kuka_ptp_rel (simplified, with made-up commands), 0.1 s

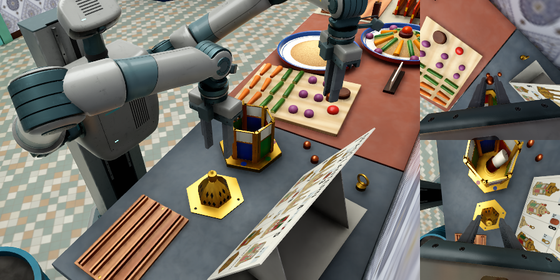R joints 131 10 -105 103 -51 77 -9, 469 40 151, 0 -1 -100, 100 3 0, 53. L joints 133 45 -118 85 -62 96 89, 616 358 197, 0 0 -100, 82 -58 0, 22. Torso joints 487. Base. Camera 939 -449 794, -53 52 -67, 75 66 -8

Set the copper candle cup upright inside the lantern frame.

R: PTP_REL {A1 0.58, A2 -1.70, A3 -0.31, A4 -1.56, A5 0.99, A6 -0.07, A7 3.56}
L: GRIP(15.5)
